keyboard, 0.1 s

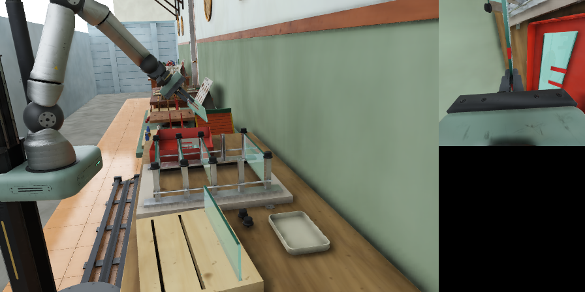R -129 219 1348, 70 71 6, -71 70 -6, 5. Base. Camera 1253, -1 30 95, 100 4 0

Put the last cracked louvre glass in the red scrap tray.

> a4 f9 w7 x5
